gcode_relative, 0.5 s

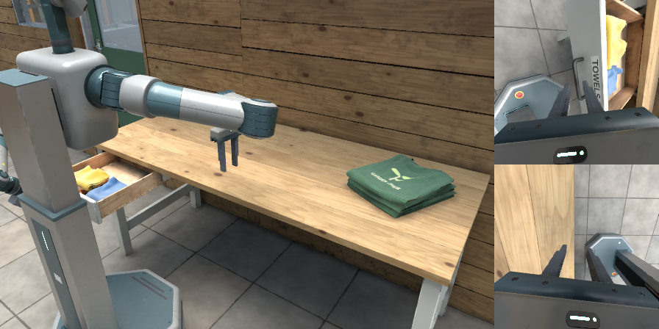R 393 -371 941, -1 0 -100, -99 14 1, 50. L 9 317 732, 67 -1 -74, 74 0 67, 32. Base. Camera -614 -1230 1648, 70 54 -47, 60 -80 -3

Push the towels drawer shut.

T2 G91 G1 X20.7 Y0.0 Z-23.7 A0.0 B0.0 C0.0 S28.7
